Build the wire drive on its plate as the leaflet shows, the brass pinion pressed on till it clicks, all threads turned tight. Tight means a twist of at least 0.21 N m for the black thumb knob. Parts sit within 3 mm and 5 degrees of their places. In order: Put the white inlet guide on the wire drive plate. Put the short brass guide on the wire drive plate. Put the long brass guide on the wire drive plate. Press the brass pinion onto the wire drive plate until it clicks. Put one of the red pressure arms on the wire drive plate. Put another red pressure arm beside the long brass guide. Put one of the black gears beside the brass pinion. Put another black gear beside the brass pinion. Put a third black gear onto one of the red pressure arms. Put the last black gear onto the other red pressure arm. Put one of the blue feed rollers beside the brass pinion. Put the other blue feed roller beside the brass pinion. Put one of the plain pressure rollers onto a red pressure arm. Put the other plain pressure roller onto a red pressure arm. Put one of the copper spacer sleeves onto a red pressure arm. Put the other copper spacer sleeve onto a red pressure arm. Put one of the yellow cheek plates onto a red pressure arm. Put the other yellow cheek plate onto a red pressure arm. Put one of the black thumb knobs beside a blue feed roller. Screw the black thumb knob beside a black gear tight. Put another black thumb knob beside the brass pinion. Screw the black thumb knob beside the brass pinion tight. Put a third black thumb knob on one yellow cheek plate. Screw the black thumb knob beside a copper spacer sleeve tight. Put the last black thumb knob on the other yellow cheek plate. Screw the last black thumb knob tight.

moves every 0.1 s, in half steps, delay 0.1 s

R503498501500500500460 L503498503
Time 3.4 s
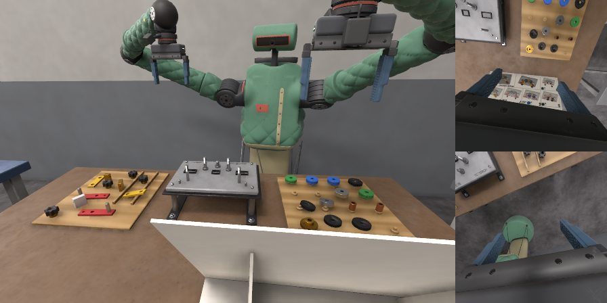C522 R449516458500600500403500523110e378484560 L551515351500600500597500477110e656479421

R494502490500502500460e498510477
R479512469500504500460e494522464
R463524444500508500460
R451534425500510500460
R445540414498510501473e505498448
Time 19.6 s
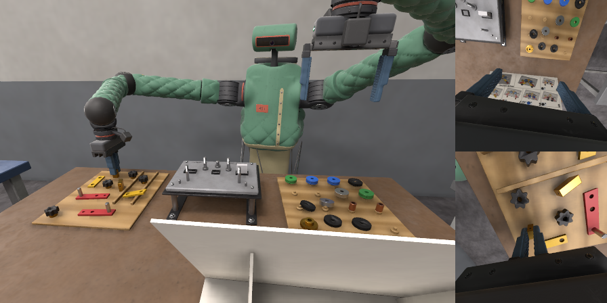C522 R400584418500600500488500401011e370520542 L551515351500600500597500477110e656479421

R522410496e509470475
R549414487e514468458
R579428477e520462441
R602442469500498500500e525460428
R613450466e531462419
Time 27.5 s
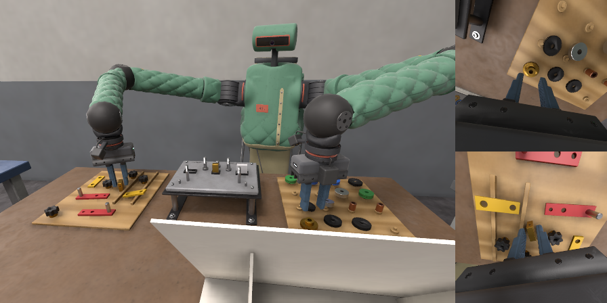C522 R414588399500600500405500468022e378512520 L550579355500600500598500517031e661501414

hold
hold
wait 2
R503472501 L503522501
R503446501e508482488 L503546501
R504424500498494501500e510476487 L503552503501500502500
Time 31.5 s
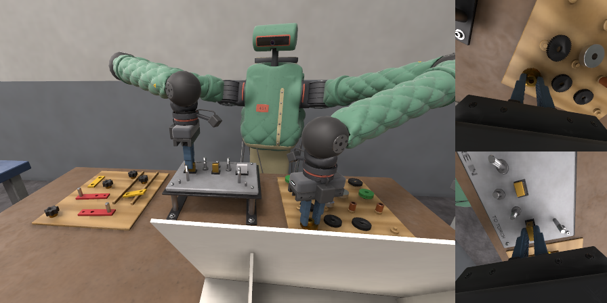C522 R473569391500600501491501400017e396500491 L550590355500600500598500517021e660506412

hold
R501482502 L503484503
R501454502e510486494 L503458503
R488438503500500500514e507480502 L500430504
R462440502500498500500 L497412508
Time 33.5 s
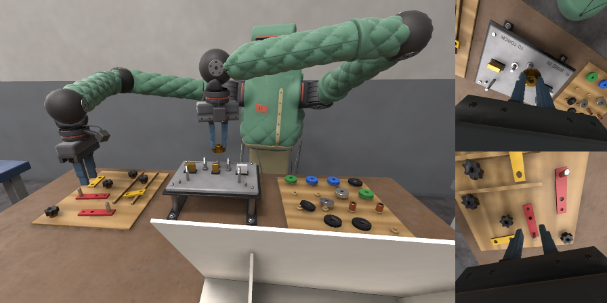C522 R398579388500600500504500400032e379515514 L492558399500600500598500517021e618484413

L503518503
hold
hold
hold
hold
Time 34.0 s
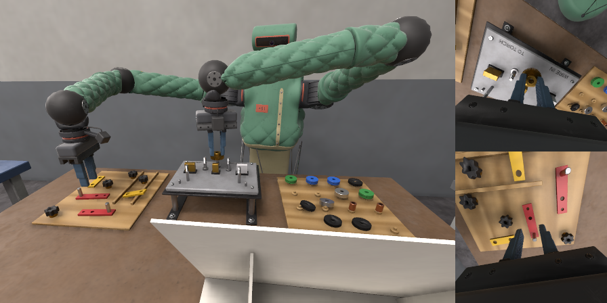C522 R398579388500600500504500400032e379515515 L492563399500600500598500517021e617486413

hold
R504496500
hold
hold
R503494501
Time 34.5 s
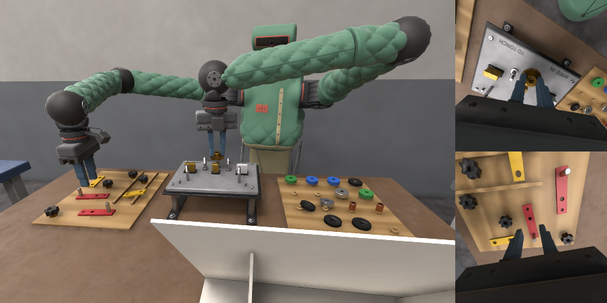C522 R398579388500600500504500400032e379515514 L492563399500600500598500517021e617486413

hold
R503496501
L503502501e484506498
L504506500e481508497
L503508501e485514495
Re508500482 L503508503e486518493
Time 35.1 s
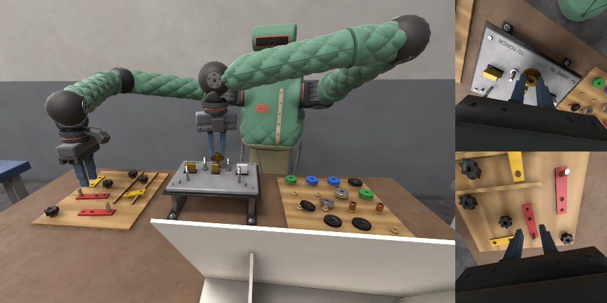C522 R398579388500600500504500400032e379514514 L492564399500600500598500517021e617485413

L503508503e486518493
L503506501e486518493
L503508501
L503508501
L503508501
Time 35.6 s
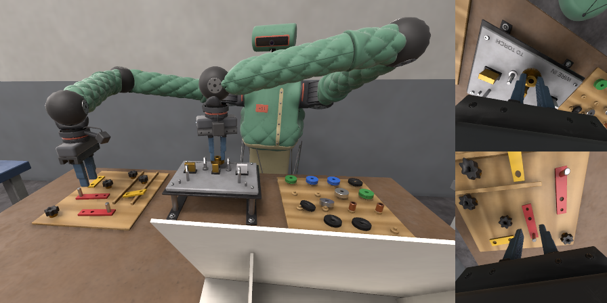C522 R398579388500600500504500400032e379514514 L492567399500600500598500517021e617487412

L503506501
hold
hold
L501502504
L501508504
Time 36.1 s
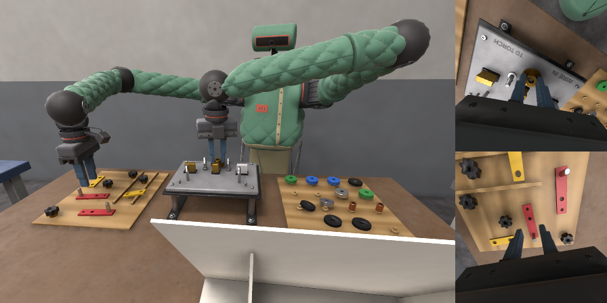C522 R398579388500600500504500400032e379514514 L492569399500600500598500517020e617488412

L503512501
L503514501
L503514501499500498500
hold
L503506501
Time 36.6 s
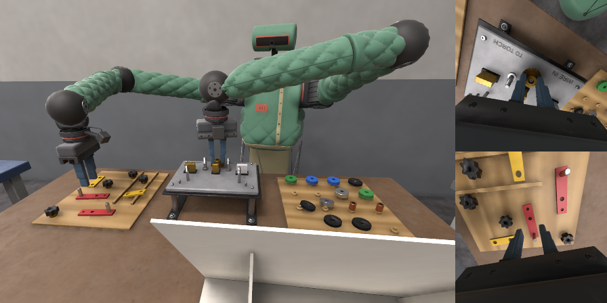C522 R398579388500600500504500400032e379514514 L492569399500600500598500517020e616488412

L503500501
L503496501
L503494501
hold
hold
hold
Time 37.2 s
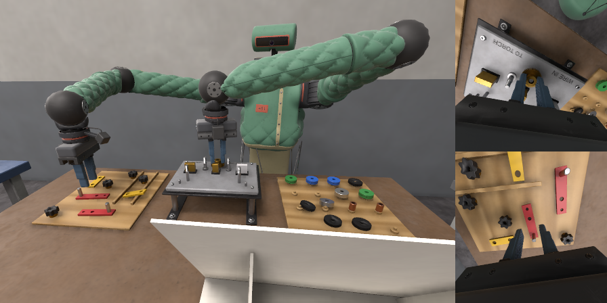C522 R398579388500600500504500400032e379514514 L492569399500600500599500517020e616488412

hold
L503494501500500500510
L503494501500500500507
hold
hold
R503504501 L501484504
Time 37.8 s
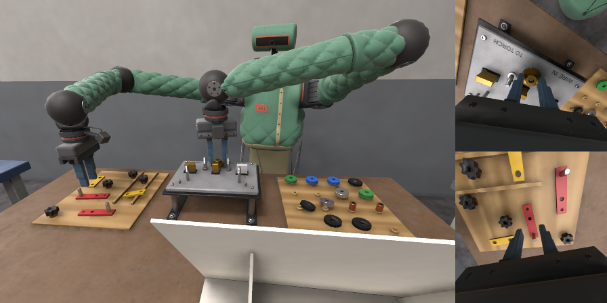C522 R398579388500600500504500400032e379514514 L492569399500600500599500517027e616488412

R501520502 L501460504
R501534504 L512444497499494503522
R501544504 L532444489500484504500e524482508
R501542504 L559458481500472506500
R503532501 L585478471501460508500
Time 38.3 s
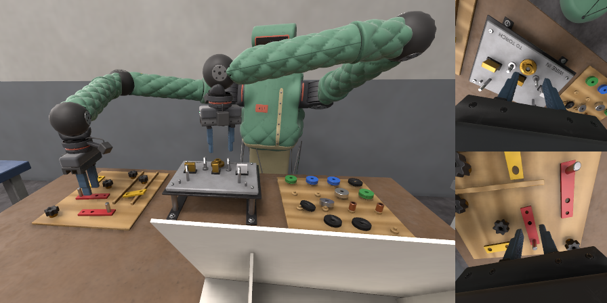C522 R398588388500600500504500400032e379517514 L496558398498600499597502525049e621483414

R503518501501500502468 L604496463501454508500e592508505
L611504460504450509500e598510509
R501498502500500500500 L608508464504448509500e596516509
R501496502 L606510465504450509500e593520513
L606516463506450510500e592524515
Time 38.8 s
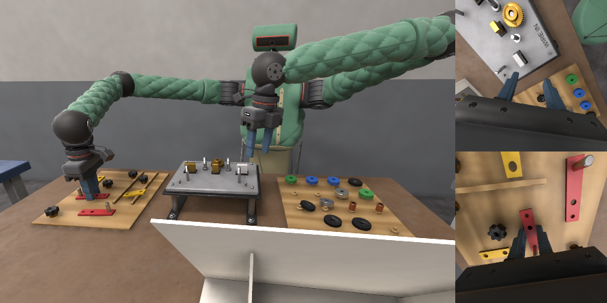C522 R398592388500600500504500400022e379519513 L524559388490599499576508565049e648482417

L606520463506450510500e588530517
L606528463506450510500e586534517
L604534463508450510500e580538518
L596542466508452510500e571540517
L585552471508454510500e559544513
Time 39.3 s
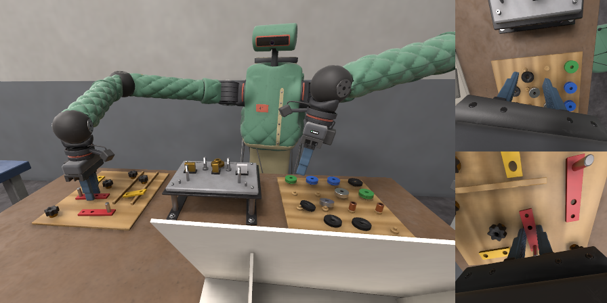C522 R398592388500600500504500400022e379519513 L554568376480598499533508594049e680490426

L566556476507460508500e542540507
L538550487507470506500
L516534496503482503500
L504514500503492501500
hold
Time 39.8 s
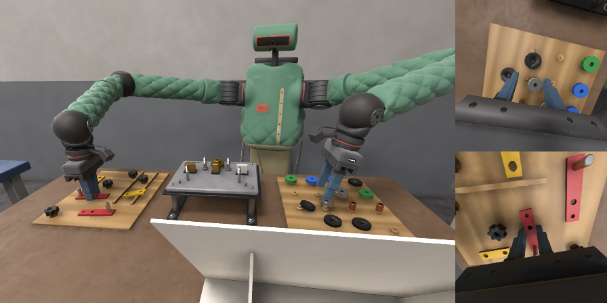C522 R398592388500600500504500400022e379519513 L563579372475597498509504600049e688496428

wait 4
R501496504
hold
hold
hold
R503468501e509490484
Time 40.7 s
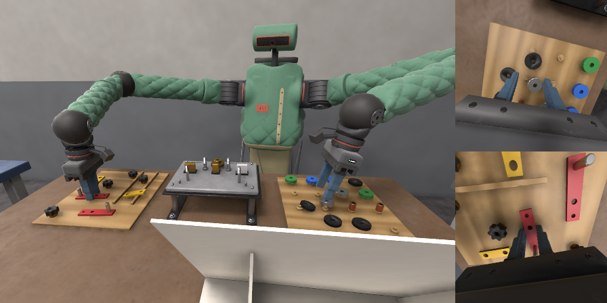C522 R398592388500600500504500400022e379519513 L563579372475597499508504600049e688497428

R503438501e510478483
R511414500500504500500e512472482 L503496503
R523410499500510500500e514470482
R552418497500516500500
R581430494500520500500
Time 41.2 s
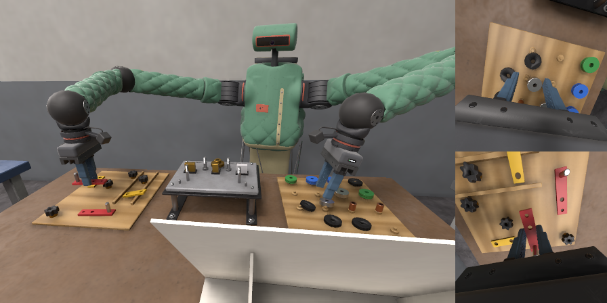C522 R401575388500600500499500400022e380511513 L563579373475597499508504600049e688497428

R606444491500524500500e528472452
R619452490500526500500e533468448
R623460490500526500500e536470445
R623468490500526500500e539476440
R623472490500526500500e543476436
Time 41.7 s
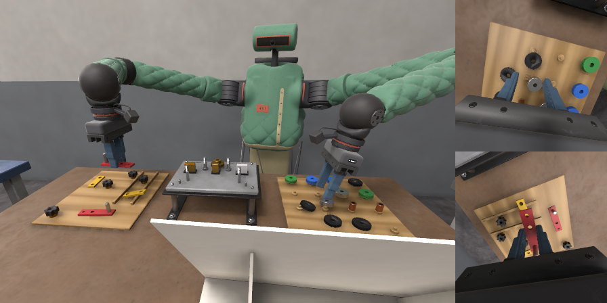C522 R430562385499600500476500403022e387502504 L563579372475597499508504600049e688497428

R627476491500526500500e547478434
R625480489500526500500e551480433
R625482489499526498500e555478431
R627484489499526498500e558480430
R627486491500526500500e564482428
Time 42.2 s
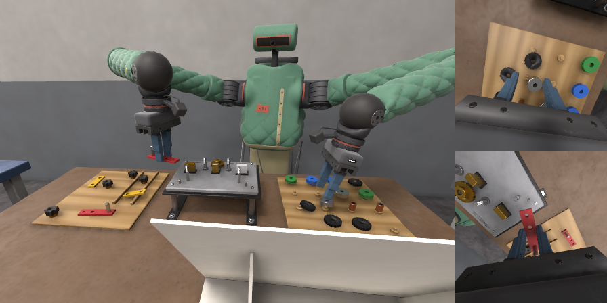C522 R464557382500600500452500412022e400494489 L563579372475597499508504600049e688497428

R627490491500526500500e568482428
R623490490499524498500e569484430
R619494492499524498500e572488431
R603500494499522498500e566494439
R578510495500516500500e555504448
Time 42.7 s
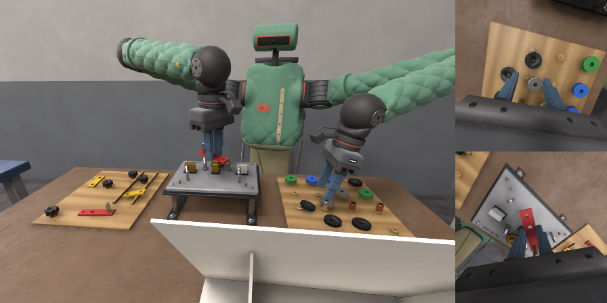C522 R494556379500600500435500424022e413489476 L564579372475597499508504600049e688496428

R546516497500510500500e535512463
R518512502e517514478
R503502503499502498500e509512486
hold
hold
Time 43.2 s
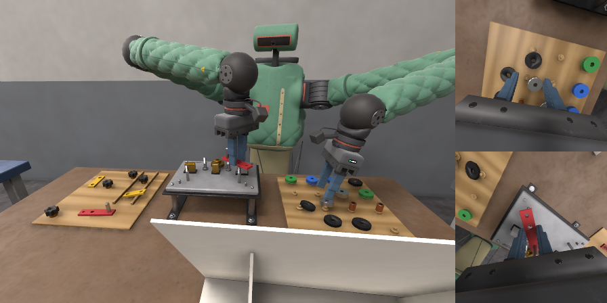C522 R506559377500600500428500430022e420488470 L563579372475597499508504600049e688496428

hold
hold
R497498503
R495498504
hold
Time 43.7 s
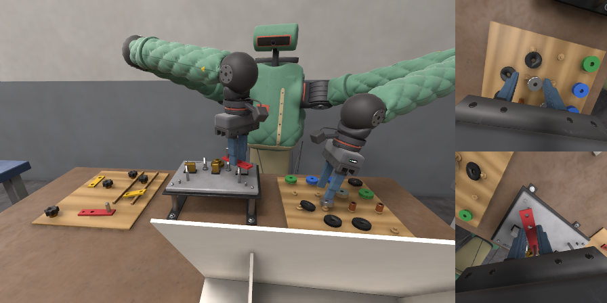C522 R506559377500600500428500430022e420488470 L564579372475597499508504600049e688497428

hold
hold
hold
R498500501
R496504501
R497506503
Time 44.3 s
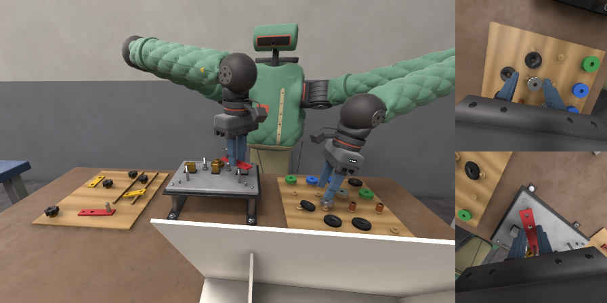C522 R506560377500600500428500430022e420489470 L564579372475597499508504600049e688497428

R499508503
R499508503
R499508503
R499508503
R499508503
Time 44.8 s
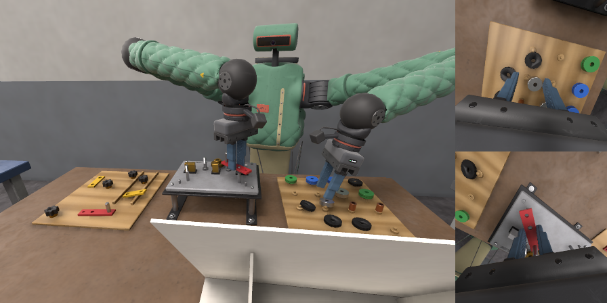C522 R506563377500600500428500430022e420490469 L564579372475597499508504600049e688497428

R499506503
R499506503
R499508503
R497508503
R497508503e510510487
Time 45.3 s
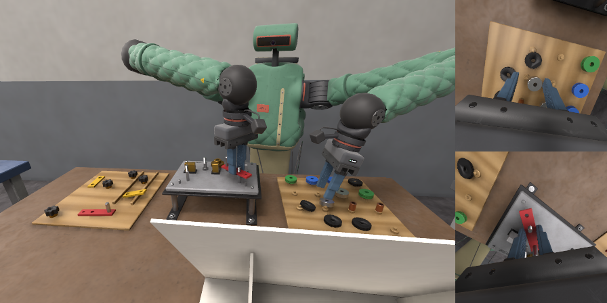C522 R506566377500600500428500430022e419492469 L564579372475597499508504600049e688497428

R499508503
R499508503
R499508503
R499508503
R499508503
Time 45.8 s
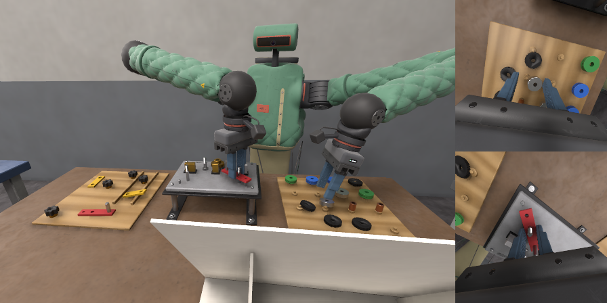C522 R506569377500600500428500430022e420492469 L564579372475597499508504600049e688497428

R499508503
R499508503
R499508503
R497508503
R497504503
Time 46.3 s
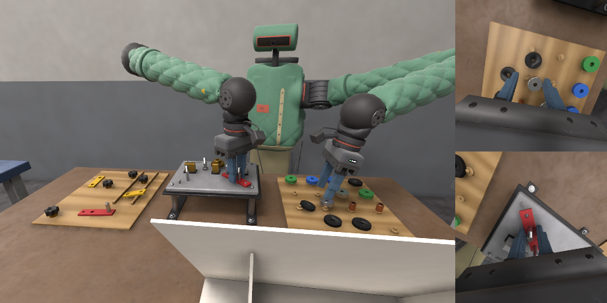C522 R506572377500600500428500430022e419494468 L564579372475597499508504600049e688497428

R499500503
hold
hold
R499500503501500502510
R499500503501500502507
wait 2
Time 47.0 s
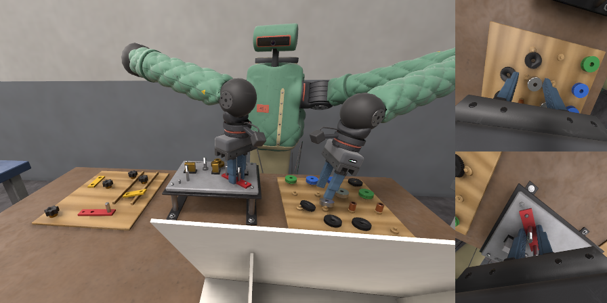C522 R506573377499600500428500430023e420494468 L564579372475597499508504600049e688497428

R499490503
R499466503e509494494
R497440503499498498504e509482501
R490426502e506480504
R472430500500494500500e497490508
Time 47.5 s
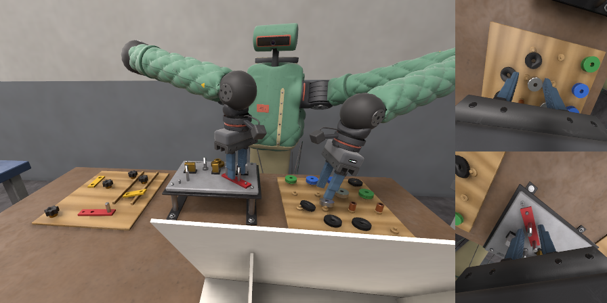C522 R506565377500600500429500430033e420490470 L564579372475597499508504600049e688497428

R437454497500486500500e479502517
R403482495500478500500e462522524
R383498492500474500500e455534527
R374502492500472500500e453536529
R374504492500472500500e459534527
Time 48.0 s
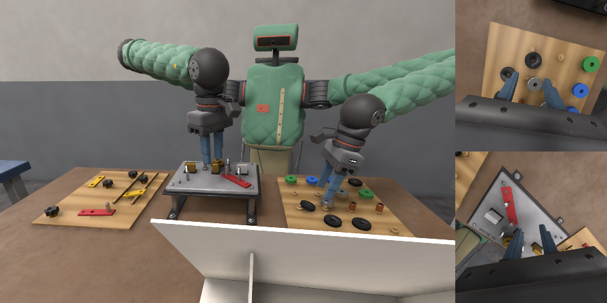C522 R483557375500600500442500418033e408493480 L563579372475597499508504600049e688497428

R379506492500472500500e464534523
R374512492500472500500e466536522
R378514490498472501500e471536518
R378520490498472501500e474540515
R379522492501472502500e478538511
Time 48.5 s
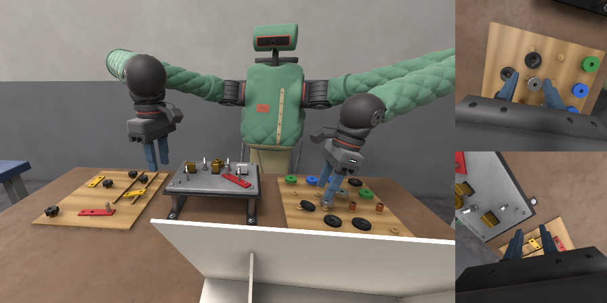C522 R450561372500600500466500406033e397501489 L564579372475597499508504600049e688497428

R377528493501472502500e482536509
R385534492498472501500e486536503
R394544492498472501500e488542498
R409550493498474501500e494542490
R441552497500482500500e499536487 L501498502
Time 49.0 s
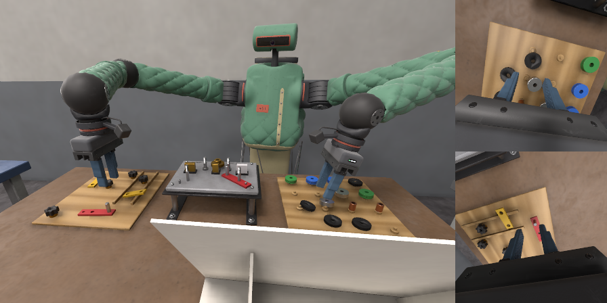C522 R421570370500600500489500401033e391508494 L563579373475597499508504600049e688497428

R470544499501486502500
R491522499
R501504502498498501500
R503494503
hold
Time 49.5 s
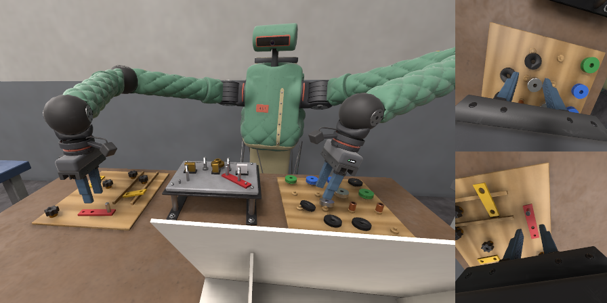C522 R412579369500600500500500400033e390513495 L563579372475597499508504600049e688497428

hold
hold
R504496500
hold
R504496500
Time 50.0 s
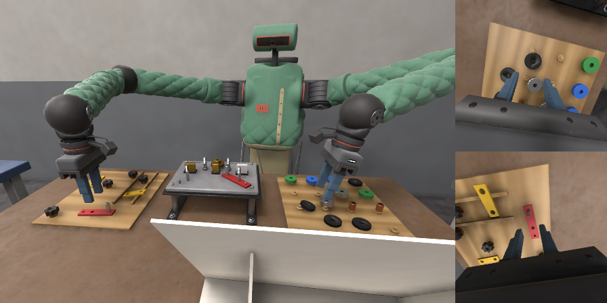C522 R413579369500600500500500400033e390513495 L563579372475597499508504600049e688497428

R503496501
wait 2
R501506502
R501522502
R501536502
R501548502
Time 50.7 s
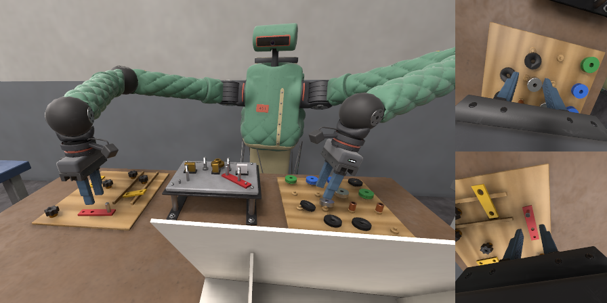C522 R413581369500600500500500400033e390514494 L563579373475597499508504600049e688497428

R501544502e510522477
R501530502
R503514503
hold
hold
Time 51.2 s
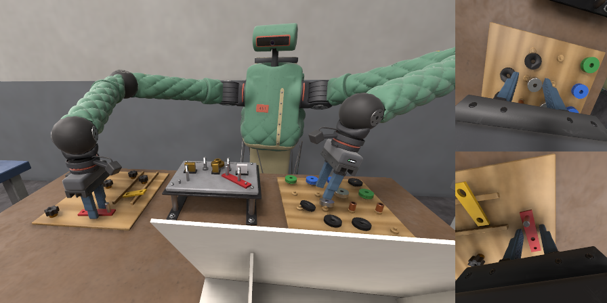C522 R413592369500600500500500400033e390517493 L563579372475597499508504600049e688497428

R501496502500500500468
hold
hold
hold
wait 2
R503470501
